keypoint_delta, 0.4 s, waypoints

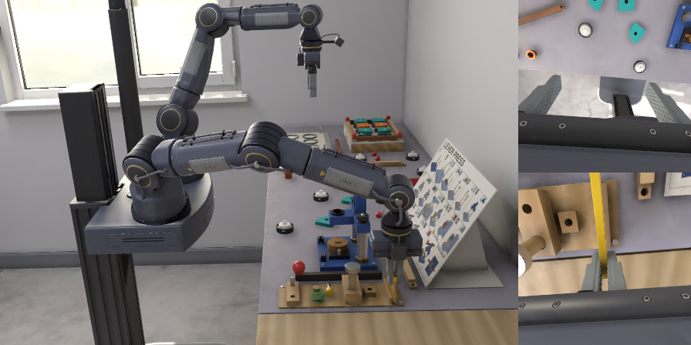R 283 699 1142, 0 100 5, 100 0 -4, 7. L 149 361 1736, 0 100 0, -4 0 -100, 110. Base. Camera 772, -2 34 94, 100 5 0

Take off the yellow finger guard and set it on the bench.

R501511508486499490510500489 L500500500500500501500501501 B501500500
